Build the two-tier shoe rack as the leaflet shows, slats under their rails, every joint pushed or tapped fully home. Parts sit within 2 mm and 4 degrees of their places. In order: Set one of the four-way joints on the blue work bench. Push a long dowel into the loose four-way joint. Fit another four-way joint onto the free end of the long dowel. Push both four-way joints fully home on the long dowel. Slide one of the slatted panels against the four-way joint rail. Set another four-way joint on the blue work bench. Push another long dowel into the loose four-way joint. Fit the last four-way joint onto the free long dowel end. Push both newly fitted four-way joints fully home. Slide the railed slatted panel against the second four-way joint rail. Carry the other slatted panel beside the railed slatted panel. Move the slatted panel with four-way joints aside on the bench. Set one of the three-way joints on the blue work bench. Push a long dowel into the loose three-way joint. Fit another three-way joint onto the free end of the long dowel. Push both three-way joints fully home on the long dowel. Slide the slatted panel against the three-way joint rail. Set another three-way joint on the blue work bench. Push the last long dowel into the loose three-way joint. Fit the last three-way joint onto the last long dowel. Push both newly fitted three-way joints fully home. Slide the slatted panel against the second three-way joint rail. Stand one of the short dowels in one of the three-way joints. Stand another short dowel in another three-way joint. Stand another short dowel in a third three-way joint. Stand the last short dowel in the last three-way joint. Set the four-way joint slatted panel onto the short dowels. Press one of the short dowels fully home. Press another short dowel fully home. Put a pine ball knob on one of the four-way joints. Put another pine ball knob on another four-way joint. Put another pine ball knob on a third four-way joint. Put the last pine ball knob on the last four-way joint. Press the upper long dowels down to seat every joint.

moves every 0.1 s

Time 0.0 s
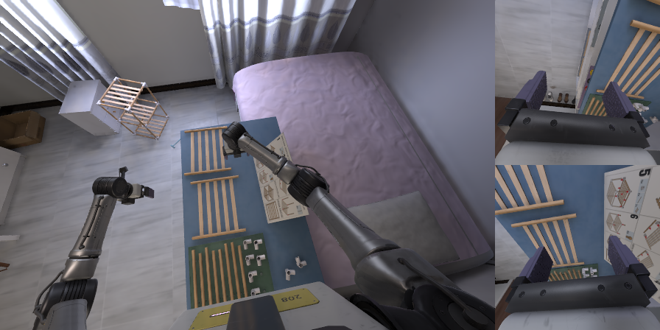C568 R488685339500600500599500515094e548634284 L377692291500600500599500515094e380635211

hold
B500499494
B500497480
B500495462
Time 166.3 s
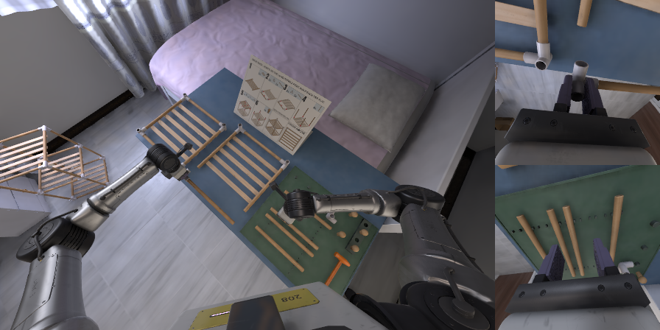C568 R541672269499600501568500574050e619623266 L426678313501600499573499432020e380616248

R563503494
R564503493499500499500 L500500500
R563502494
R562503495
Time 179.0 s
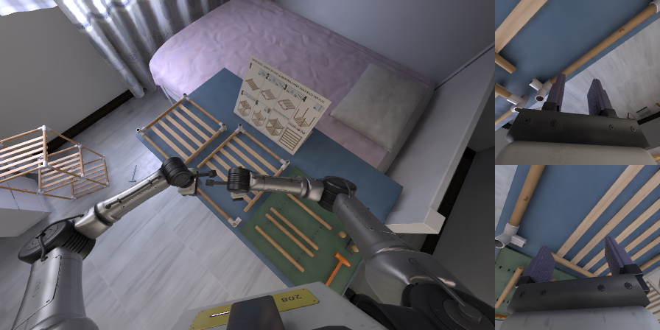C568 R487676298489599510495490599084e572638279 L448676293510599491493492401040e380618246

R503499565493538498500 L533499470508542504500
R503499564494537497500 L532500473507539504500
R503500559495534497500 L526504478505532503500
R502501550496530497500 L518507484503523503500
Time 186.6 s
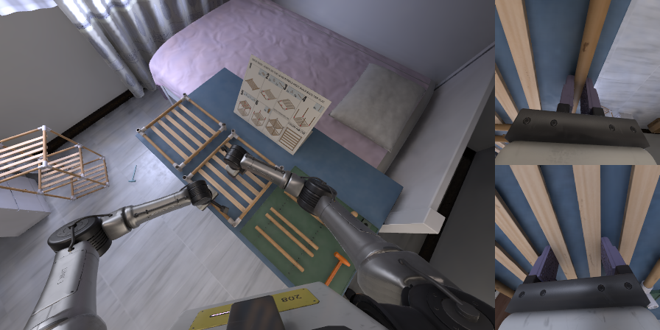C568 R488696321501600501567499574070e557641277 L455696285500600500432500427015e387624249

R492500492
R493500492
R496500495
R497501497499500500500
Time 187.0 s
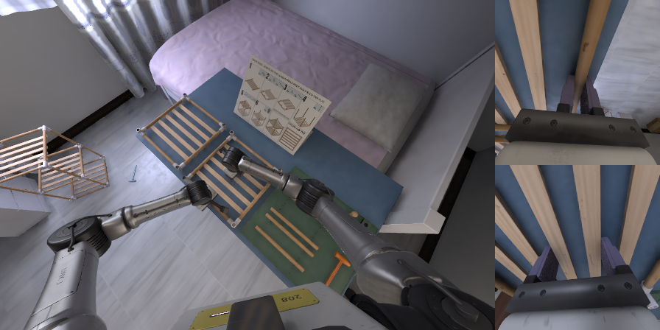C568 R486696319501600501568498574070e555641276 L455696285500600499432500426015e387624248

R499502499
R501502501499500501500 L502500502
hold
R501500501
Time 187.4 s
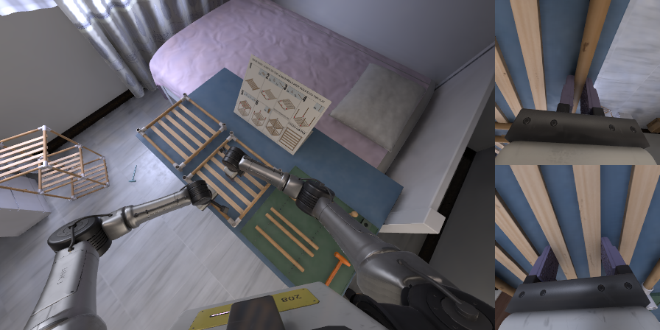C568 R486697319500600500568500574070e556641276 L455696285500600500432500426015e387624249

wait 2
R500501500500500500514 L501500501501500500520
R500500500
hold
R500500500
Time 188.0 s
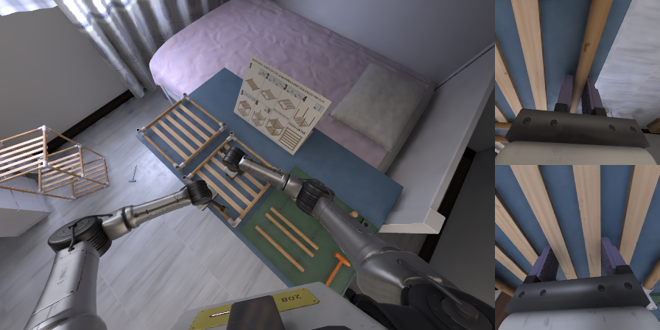C568 R486697319500600500568500574075e556641276 L456696285500600500432500426023e387624249

hold
hold
hold
hold
R501486500 L500486499
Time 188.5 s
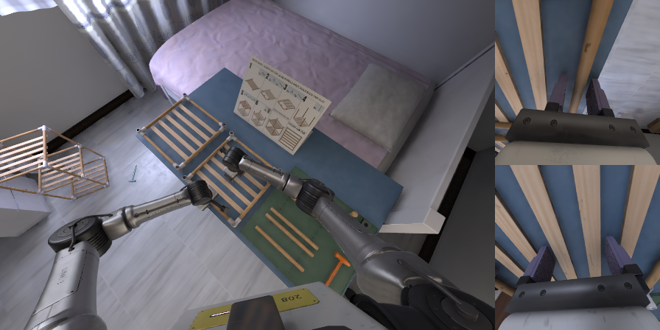C568 R486697319500600500568500574084e556641276 L456696285500600500432501426035e387624249

R503473499500500500460 L500473499
R513467494500500500460 L499467501
R528470487499500499460 L500470501
R545480478 L501482500
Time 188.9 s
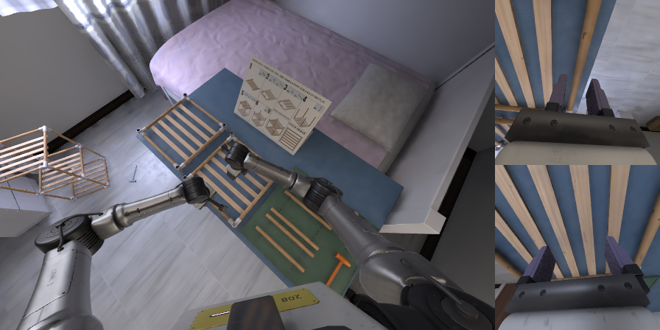C568 R492685316500600500568500574084e564641277 L455684285500600501432501426035e384619250

R555489474500500500500 L501495499
R559495471500500500465e562501481
R559496471
R558497472
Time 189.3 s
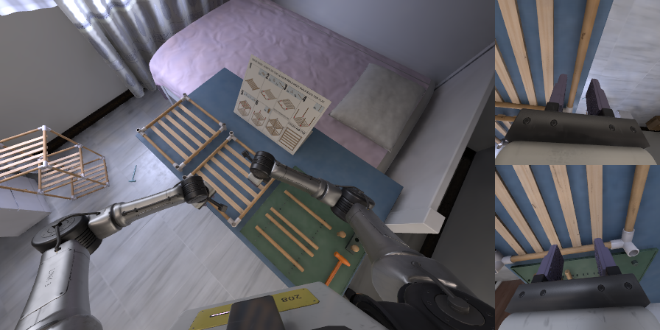C568 R516681304500600501568499574048e589642268 L455683285500600500432501426035e383619250

R558497471499500500500 L500500500
R559497471
R558497472
R552499475
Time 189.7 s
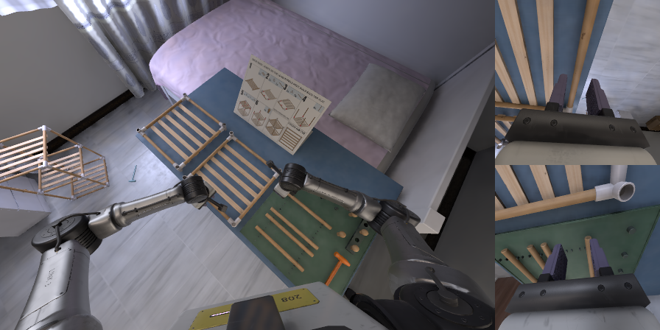C568 R540679291500600500568500574040e614635256 L455683285500600500432501426035e383619250

R545502478
R530510485
R517516492
R506513497
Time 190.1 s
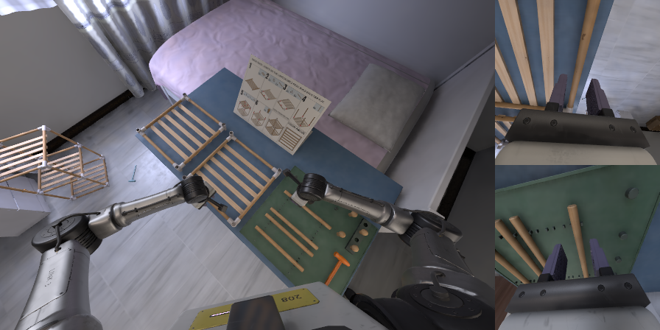C568 R554683284500600500568500574040e626628247 L455683285500600500432501426035e383619250

hold
hold
hold
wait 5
L501500501
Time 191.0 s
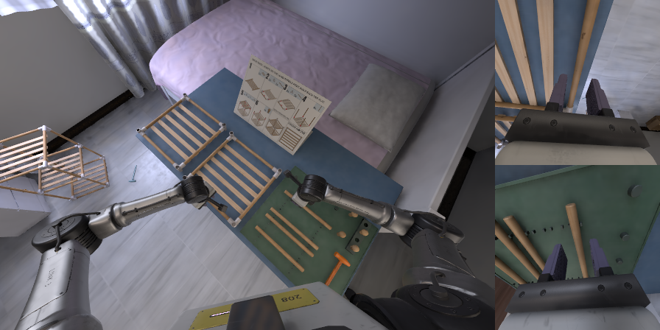C568 R555684284500600500568500574040e627628247 L455683285500600500432501426035e383619250

hold
hold
hold
R505508495500501500486
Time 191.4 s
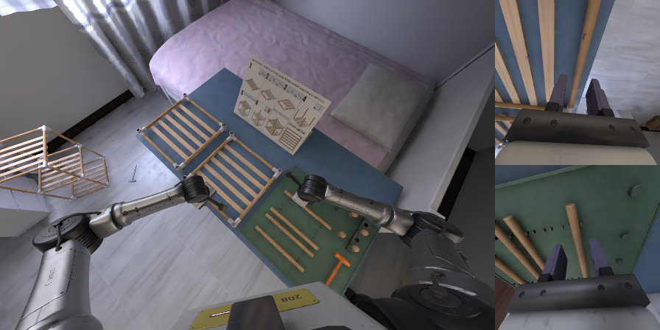C568 R555684284500600500568500574040e626628247 L456683285500600500432501426035e384619250

R511516491
R514520488
R512518489
R507516493
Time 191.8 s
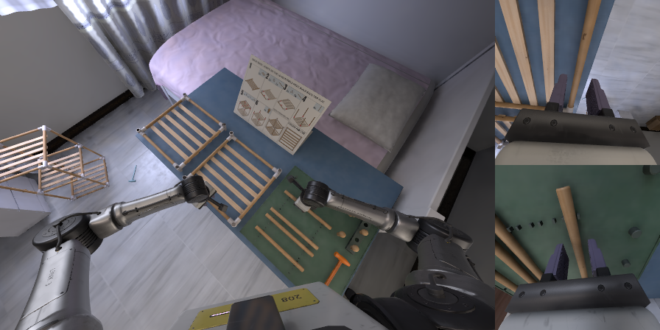C568 R559691280500600500568500573031e629627242 L456683285500600500432501426035e384619250

R502513498500500500469
R500508500
R499503500
R500502500
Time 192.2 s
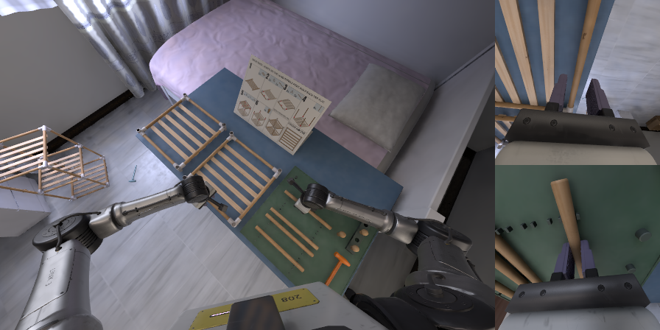C568 R560695279500600500568500573014e629628241 L456683285500600500432501426035e384619250

hold
hold
R500487500 L483492492
R498471502501499500500 L465485484
R485462511506490500500 L453481479
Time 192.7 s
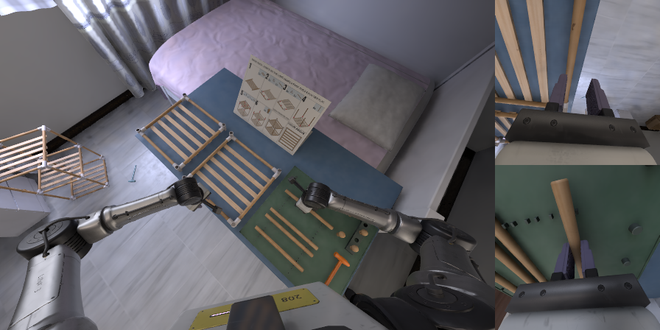C568 R560689279500600501568499573014e630626242 L449680282500600501432501426035e377615246

R472463523513480499500 L451480479
R460471535519472497500 L453480480
R451481542522467495500 L460483483
R447486545524466492500 L476490489
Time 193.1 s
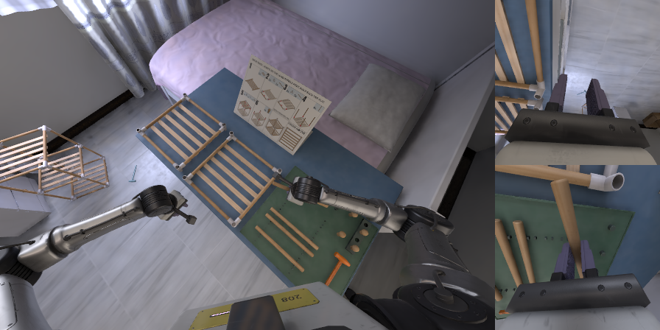C568 R544677293500597525535477591014e621630253 L429671274500600501432501426035e363603231

R447486546525466489500
R449485545525467485500
R449485545525469483500
R447486544525471481500
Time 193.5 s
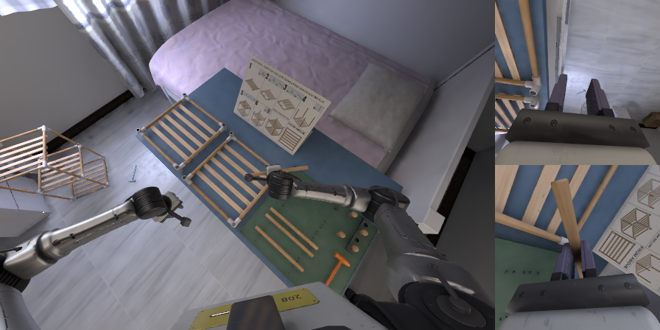C568 R522670313499582558483443580014e603633270 L427671273500600501432501426035e362602229

R447485544526472478500e453491539
R448485544526475475500e451487538
R448485544526477473500e448485534
R447485543525480471500e445483530
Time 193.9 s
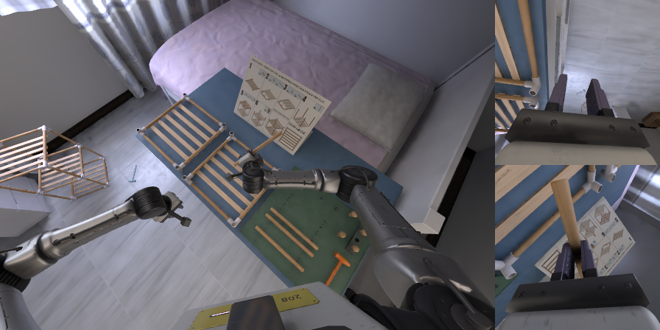C568 R500664332498556583435436541014e582629286 L427671273500600501432501426035e362602229

R448484542526483470500e443480527
R448484542526486468500
R449485541525489467500
R452488538523492469500
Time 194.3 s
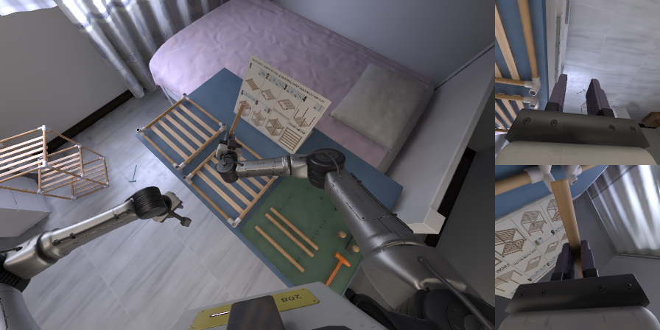C568 R478657351497523597406467505014e556620296 L427671273500600500432501426035e362602229

R458492533520495473500
R470501524515498480500
R483510514509499487500
R493511506504499494500
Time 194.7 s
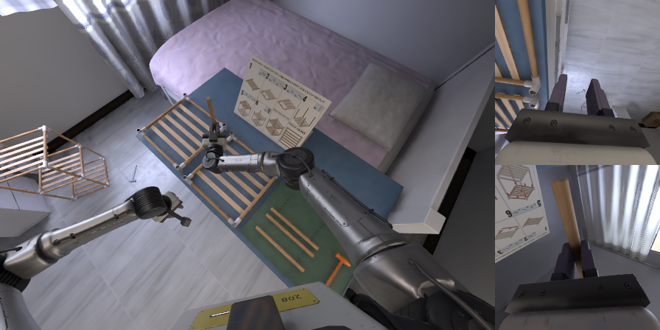C568 R465656362496501600400499496014e535617294 L427670273500600500432500426035e362602229

R499506502501500498500
hold
hold
hold
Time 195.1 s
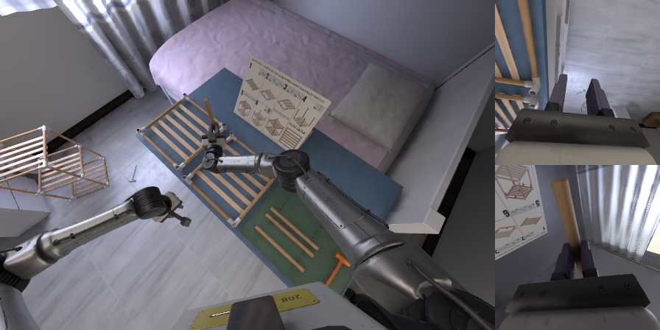C568 R464657362496500600400500496014e534618293 L427671273500600500432501426035e362602229

hold
R501500500
hold
hold
hold
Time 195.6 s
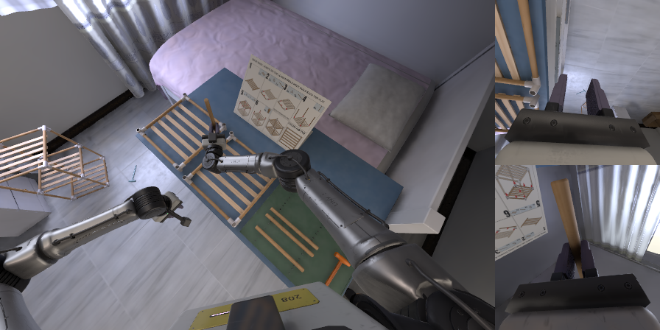C568 R464657362496500600400500496014e534618293 L427671273500600500432501426035e362602229

R513502503506500501500
R526505507513500501500
R533507509516500501500
R530508507515500501500
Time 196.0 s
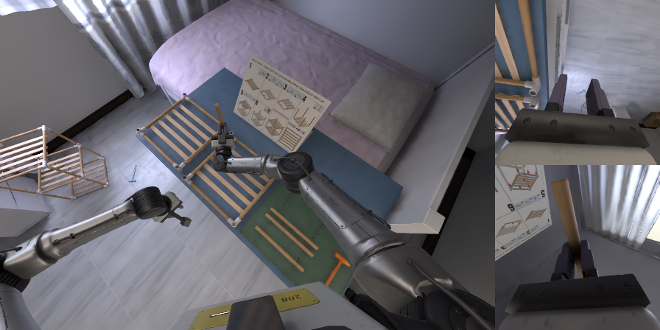C568 R475659365496482598400500496014e537620292 L427671273500600500432501426035e362602229

R523512506513500501500
R516515504510500501500
R508513501505500500500
R502508500
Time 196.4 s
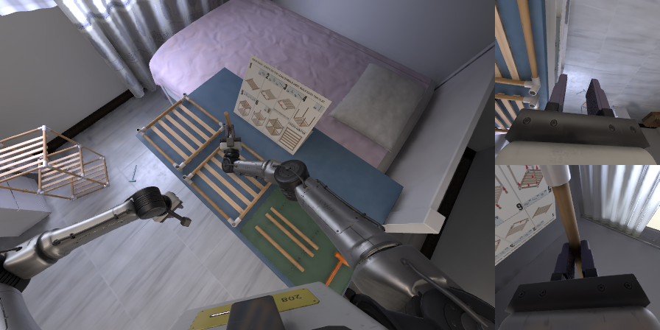C568 R481664366496471595400500496014e535625288 L427671273500600500432500426035e362602229

R500503498500500500500
R500503497
R500503499495500500500
R500503503490500499500
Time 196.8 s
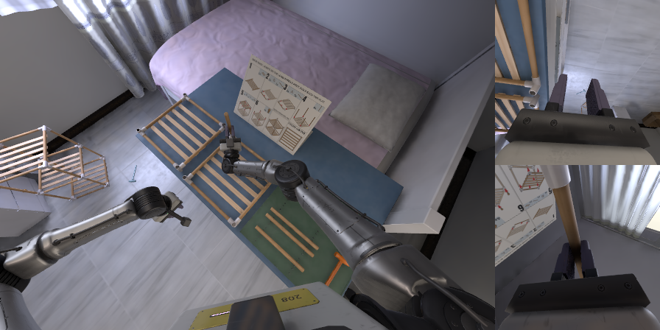C568 R481665366496474597400500496014e536626288 L427671273500600500432501426035e362602229

R501503507489500499500
R500501509490500499500e506491509
R499501508490500499500e505491509
R498501507490500500500
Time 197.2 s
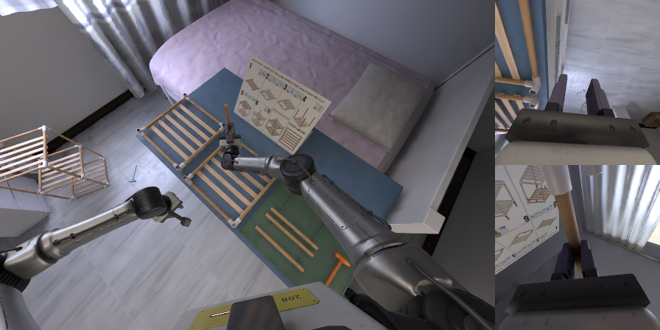C568 R481666369496489599400500496014e540622292 L427671273500600501432501426035e362602229

R498501507490500500500
R499502507491500500500
R499501504494500499500
R499501501
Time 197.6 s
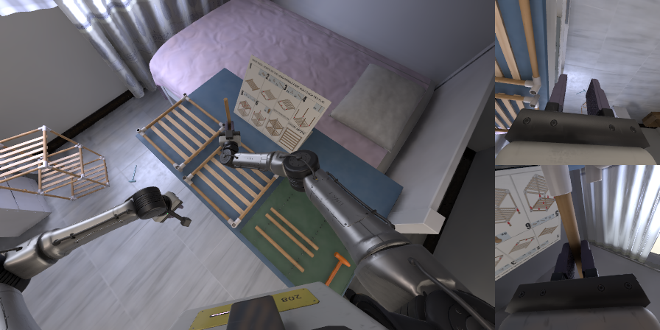C568 R480666371496500600400500496014e542620294 L427671273500600501432501426035e362602229

hold
hold
hold
hold
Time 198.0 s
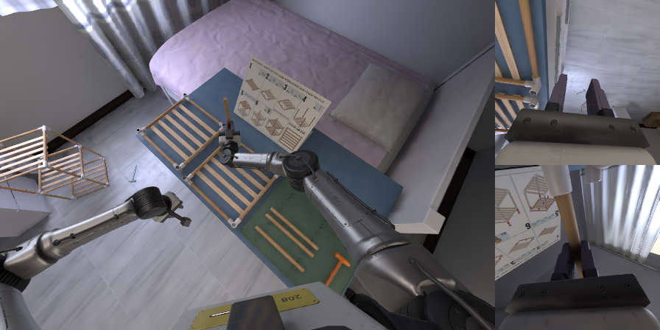C568 R480666371496500600400500496014e542620294 L427671273500600500432501426035e362602229

R500504500
R500507500
R501510500
R501513499
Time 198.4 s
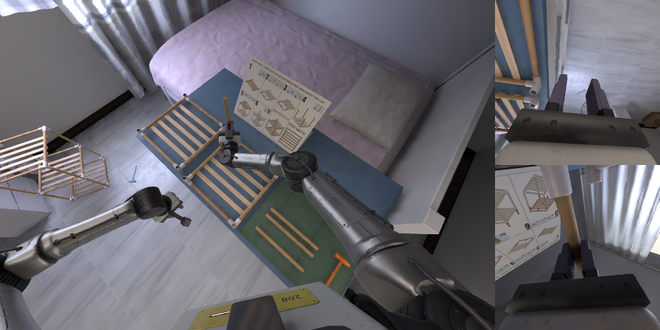C568 R480667372496499600400500496015e541621293 L427671274500600501432501426035e362602229

R501513498
hold
hold
R501514495
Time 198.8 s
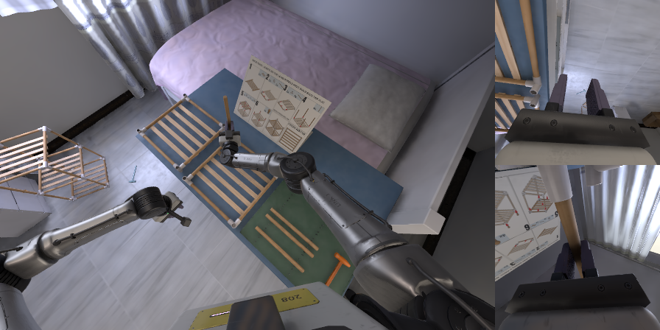C568 R480667373496498600400500496014e539621292 L427671274500600501432501426035e362602229

R501518495
R501520494
R501520493
hold
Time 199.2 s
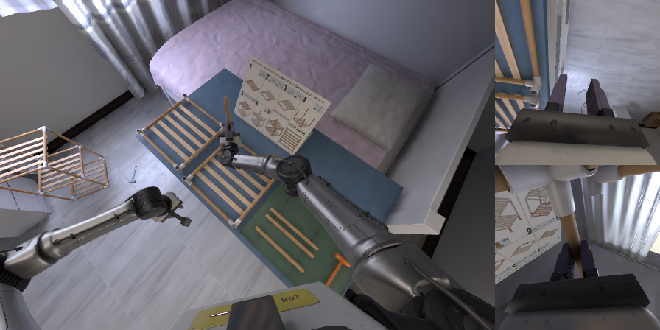C568 R480670373496497600400501496015e537623290 L427671274500600501432501426035e362602229

hold
hold
R500501497500500500500
hold
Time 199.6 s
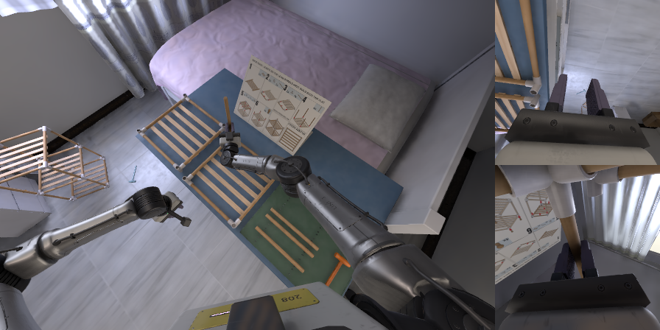C568 R480670373496496600400501496014e536623290 L427671273500600500432501426035e362602229

hold
hold
hold
hold
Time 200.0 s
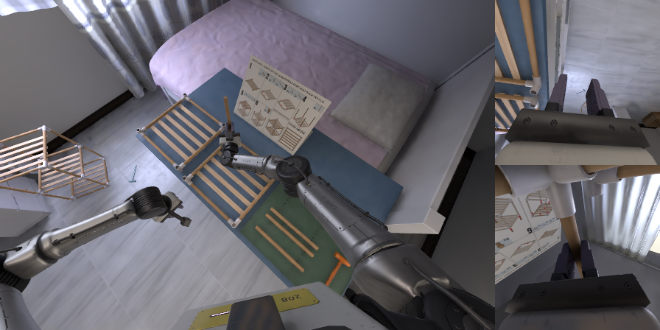C568 R480670373496497600400501496014e536623290 L427671273500600501432501426035e362602229

R500500499
hold
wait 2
R500501500500500500522
R500505499498500500500
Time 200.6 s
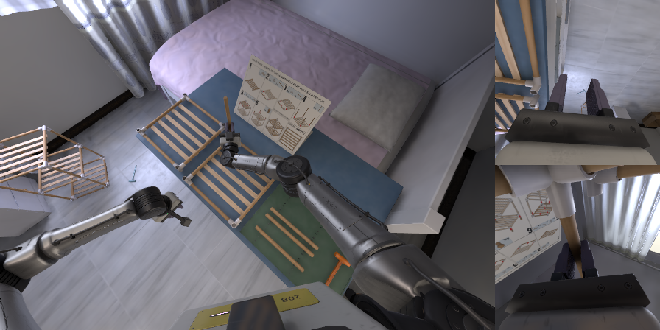C568 R480670372496497600400501496014e536623290 L427671273500600500432501426035e362602229

R501511497497500500500
R501512496497500501500
R500505497
hold
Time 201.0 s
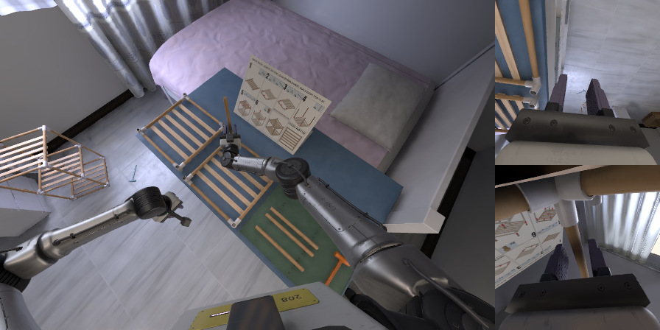C568 R480674371496500600400500496036e536624289 L427671273500600500432500426035e362602229

hold
hold
hold
R501497487
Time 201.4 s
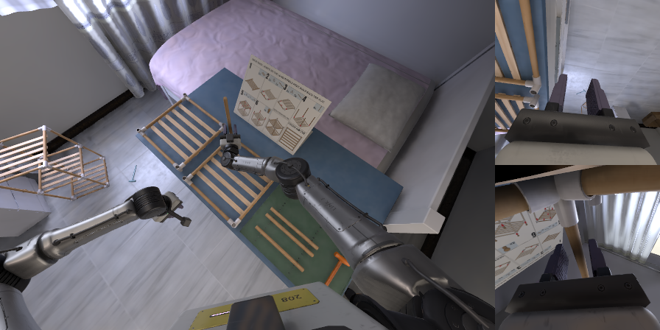C568 R480673372496500600400500496036e536624289 L427671273500600500432501426035e362602229

R502492475500500500464
R503483470
R503473472
R501463482
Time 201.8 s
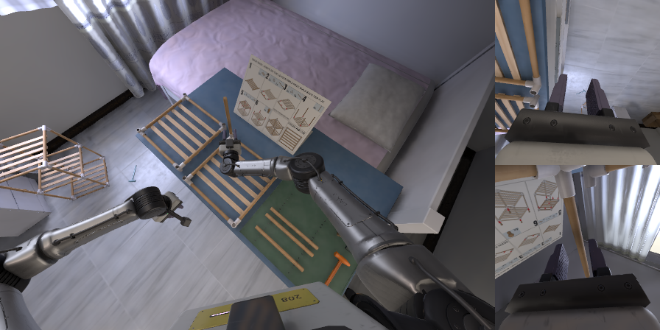C568 R481667360496500600400500496033e548622294 L427671273500600500432501426035e362602229

R500456494e519478518
R500452502
R500452505
R499453506
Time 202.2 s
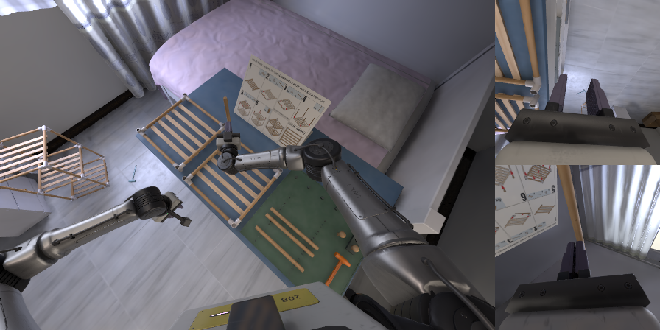C568 R481647359496500600400500496000e556613300 L427670273500600501432501426035e362602229

R499453506
R499453507
R499454510e506473512
R499458516
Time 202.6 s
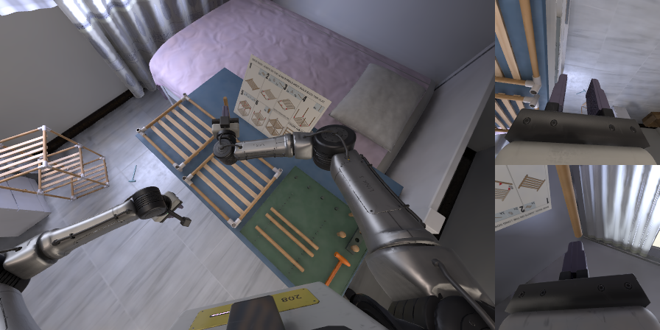C568 R480627362496500600400500496000e559603305 L427670273500600500432501426035e362602229

R498463524500500500500
R497481533
R497499538
R499505525
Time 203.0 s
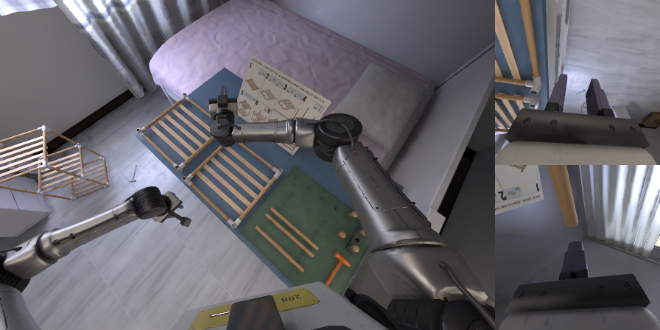C568 R480618375496500600400500496000e557597308 L427670273500600501432501426035e362602229

R500503508
R500502500
hold
hold
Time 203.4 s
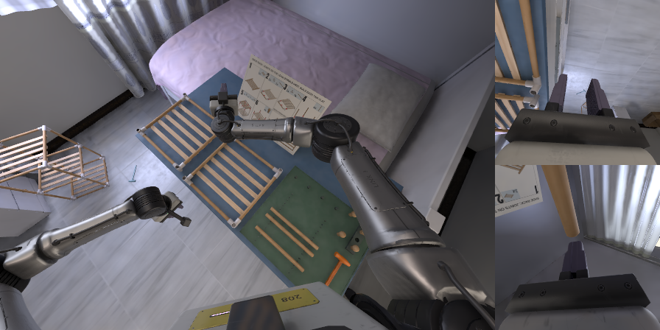C568 R480619377496500600400500496000e556597308 L427670273500600500432501426035e362602229

hold
hold
hold
R500507500
R500513499
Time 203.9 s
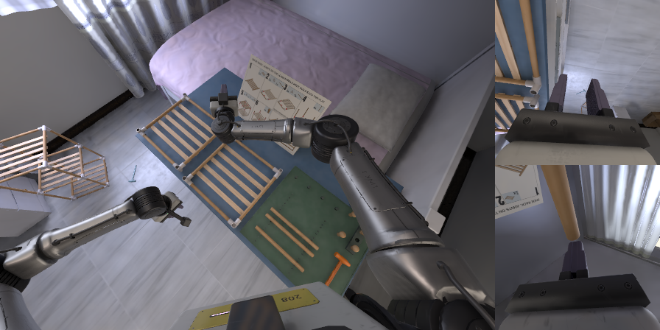C568 R480621377496500600400500496000e556597307 L427670273500600501432501426035e362602229

R501516493
R502514488
R503514490
R503517493
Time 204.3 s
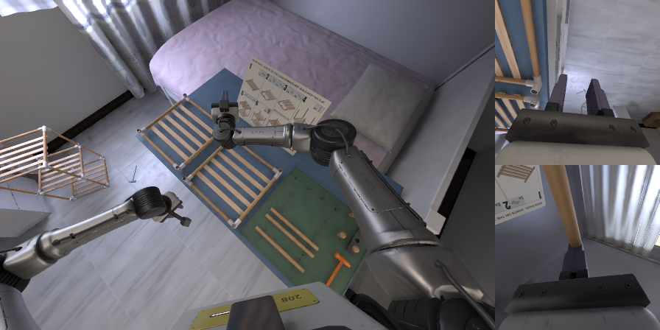C568 R480624374496498600400499496000e557600306 L427670274500600501432501426035e362602229

R503518494
hold
hold
R501514496
R501512496
